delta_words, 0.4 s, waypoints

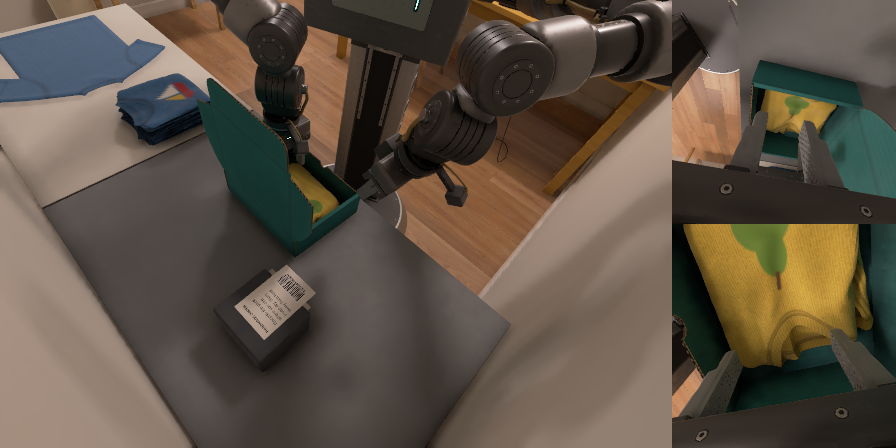R -61 561 532, 0 100 1, -73 1 -68, 86. L 110 444 392, -29 90 32, -73 1 -69, 32. Base. Camera 625, 8 82 57, 99 -10 0

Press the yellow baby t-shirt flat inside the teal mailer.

R down 30 tipaway 0 L right 0 B500500500
